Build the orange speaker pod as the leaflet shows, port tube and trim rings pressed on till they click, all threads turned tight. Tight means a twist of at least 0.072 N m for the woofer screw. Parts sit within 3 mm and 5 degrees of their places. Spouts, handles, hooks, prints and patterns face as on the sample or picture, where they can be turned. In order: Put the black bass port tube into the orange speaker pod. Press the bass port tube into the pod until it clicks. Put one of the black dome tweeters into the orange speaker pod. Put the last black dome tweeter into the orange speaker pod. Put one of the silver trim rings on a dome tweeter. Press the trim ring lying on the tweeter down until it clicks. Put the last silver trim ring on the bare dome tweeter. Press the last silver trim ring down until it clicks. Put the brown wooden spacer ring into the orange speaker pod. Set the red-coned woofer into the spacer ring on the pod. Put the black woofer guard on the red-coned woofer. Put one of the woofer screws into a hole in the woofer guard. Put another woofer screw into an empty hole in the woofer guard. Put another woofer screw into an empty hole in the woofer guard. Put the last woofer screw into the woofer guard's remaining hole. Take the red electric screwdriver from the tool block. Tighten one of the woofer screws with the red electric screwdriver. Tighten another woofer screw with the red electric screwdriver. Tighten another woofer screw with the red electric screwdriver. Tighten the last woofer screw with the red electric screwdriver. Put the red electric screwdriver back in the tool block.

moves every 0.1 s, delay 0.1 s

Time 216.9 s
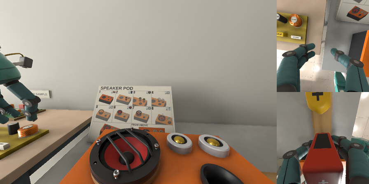C509 R585534286500600499492499400038t500472647i512527647m488527647e632460230 L425521304496595530600505499040t500529646i512472647m488472647e366460244

Rt500525489i500484494m500483493
Rt500535483i500477491m500476490
R500498500i500476491m500475490
R500489500t500533484i500473490m500472490
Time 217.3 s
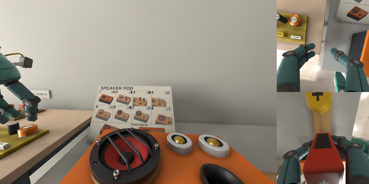C509 R585534286500600499492499400036t500474645i512527647m488527647e632460230 L425521304496595530600505499040t500529646i512472647m488472647e366460244

R500478500t500533485
R499466500
R499457500
R500452500501498499500
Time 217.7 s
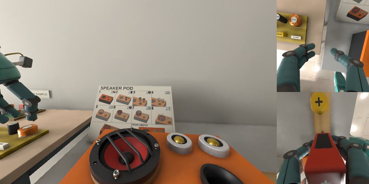C509 R585526286500600499492499400035t500474645i512527647m488527647e632458229 L425521304496595530600505499040t500529646i512472647m488472647e366460244

R500452500501495499500
R497452500502492500500
R492454502502489500500e495486503
R480463506503486499500e491489515
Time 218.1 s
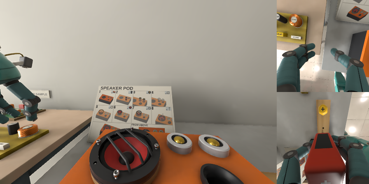C509 R585505286500600502499502400035t500474645i512527647m488527647e631452227 L425521304496595530600505499040t500529646i512472647m488472647e366460244

R466474510504484499500e487492526
R455488513504482499500e483495534
R451496514504482499500
R450499514504482500500
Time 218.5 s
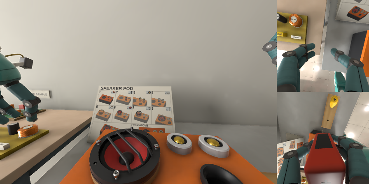C509 R571494290501600507522506403035t500474645i512527647m488527647e626448237 L425522304496595530600505499040t500529646i512472647m488472647e366461244

R450500514503482500500
R450499515502482499500
R452499515502482499500
R454500514501482499500
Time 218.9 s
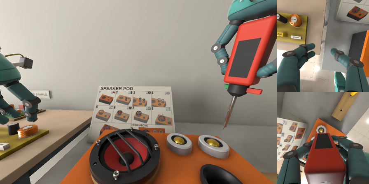C509 R549494297499599511548510413035t500474645i512527647m488527647e614449254 L425522304496595530600505499040t500529646i512472647m488472647e366461244

R454499514500481499500
R455499513499481499500
R456499513498482499500
R458499513497482499500e461497520
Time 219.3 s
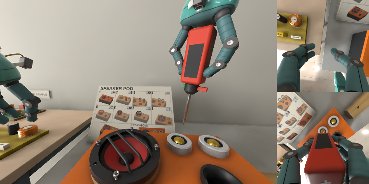C509 R529494303498599510571508430035t500475645i512527647m488527647e598450268 L425522304496595530600505499040t500529646i512472647m488472647e366461244

R459499513497482499500e459498518
R460499513497482499500
R460499512497482498500
R461500512498483498500
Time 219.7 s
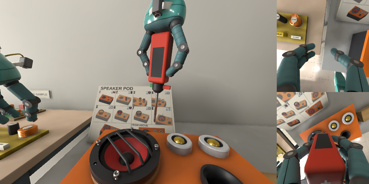C509 R511494308498600504587504451035t500475645i512527647m488527647e580450276 L425522304496595530600505499040t500529646i512472647m488472647e366461244

R464501511498485499500
R477506507498490499500
R489511503499495500500
R497509501500498500500
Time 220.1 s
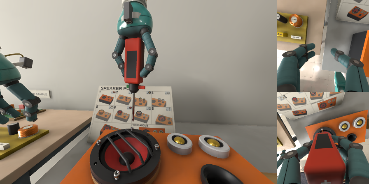C509 R497495313500600499596499471035t500474645i512527647m488527647e563450280 L425522304496595530600505499040t500529646i512472647m488472647e366461244

hold
hold
hold
hold
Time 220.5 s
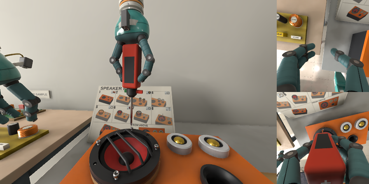C509 R496498313501600499596499473035t500474645i512527647m488527647e562452280 L425522304496595530600505499040t500529646i512472647m488472647e366460244

R500500499
R500502498500500499500
R500505498
R500508499
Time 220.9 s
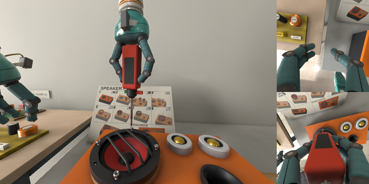C509 R496499312501600499596499473035t500474645i512527647m488527647e562452280 L425522304496595530600505499040t500529646i512472647m488472647e366461244

R500508500
R500509500
R500509500
R500510501
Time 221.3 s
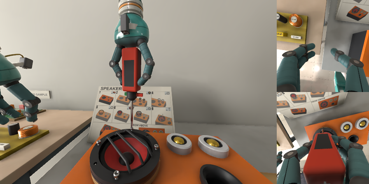C508 R496500312501600500596499472035t500475645i512527646m488527647e562453280 L425522304496595530600505499040t500529646i512472647m488472647e366461245

hold
hold
hold
hold
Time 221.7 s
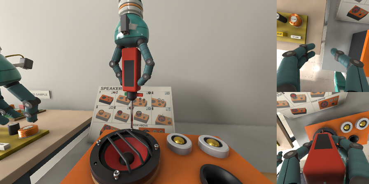C508 R496500313501600500596499473035t500475645i512527646m488527647e562453281 L425522304496595530600505499040t500529646i512472647m488472647e366461245

hold
R501508500
hold
R500509501
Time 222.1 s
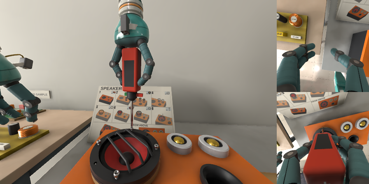C508 R496500312501600500596499473035t500475645i512527646m488527647e562453281 L425522304496595530600505499040t500529646i512472647m488472647e366461245

hold
hold
hold
R501509500
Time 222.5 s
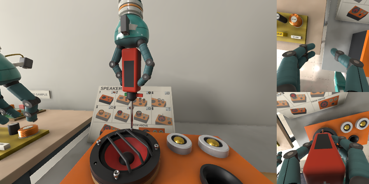C508 R496500313501600500596499473035t500475645i512527646m488527647e562453281 L425522304496595530600505499040t500529646i512472647m488472647e366461245

hold
R500509501
R500510501
hold
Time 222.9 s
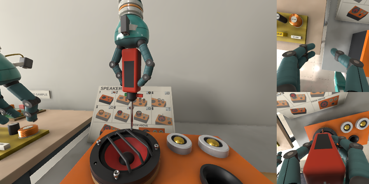C508 R496501312501600500596499473035t500475645i512527646m488527647e562453281 L425522304496595530600505499040t500529646i512472647m488472647e366461245

hold
hold
hold
hold
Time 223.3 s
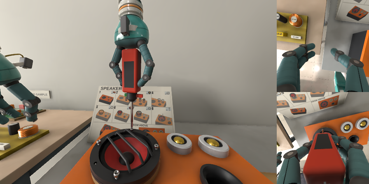C508 R496501312501600500596499473035t500475645i512527646m488527647e562453281 L425522304496595530600505499040t500529646i512472647m488472647e366461245

R501510501
hold
hold
hold
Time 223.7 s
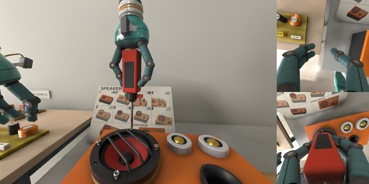C508 R496501313501600500596499473035t500475645i512527646m488527647e562453281 L425522304496595530600505499040t500529646i512472647m488472647e366461245

R500510500
hold
hold
R501510501
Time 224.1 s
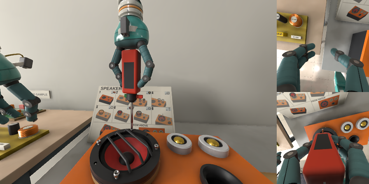C508 R496501312501600500596499473035t500474645i512526646m488527647e562454281 L425522304496595530600505499040t500529646i512472647m488472647e366461245

hold
Ri500475492m500473491
hold
hold
R502506502499497499500
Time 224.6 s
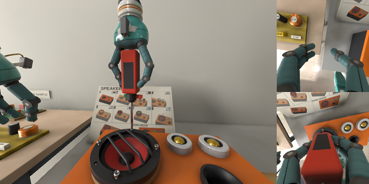C508 R496501312501600500597499475035t500474645i512526646m488527646e562454281 L425522304496595530600505499040t500529646i512472647m488472647e366461245

R502502502499493499500
R502495501500495500500
R501488500i500473490m500473490
R498483498
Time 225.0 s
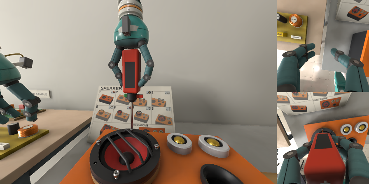C509 R496501312502600499598498482035t500474645i512527646m488527647e562453281 L425522304496595530600505499040t500529646i512472647m488472647e366460244

R493484494500501500500
R484491487500502500500
R476497481499504500500
R471499477499505500500
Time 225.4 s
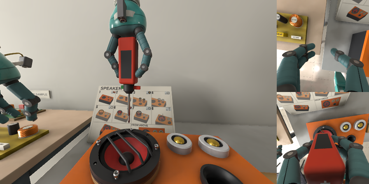C509 R493495310502600500598498480035t500474645i512527646m488527647e559450280 L425521304496595530600505499040t500529646i512472647m488472647e366460244

R470500476500505500500
R474502479500504500500
R481505484499503500500
R490508492
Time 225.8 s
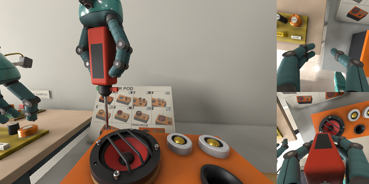C509 R481495300502600500596498474035t500474645i512527646m488527647e551449279 L425521304496595530600505499040t500529646i512472647m488472647e366460244

R497510497
R500507500
hold
hold
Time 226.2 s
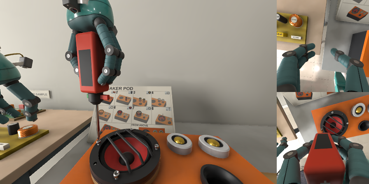C509 R478498298502600499596498472035t500474645i512527646m488527647e549450279 L425522304496595530600505499040t500529646i512472647m488472647e366460244

hold
R500500501
R500501502500500501500
R499506501
R500509500
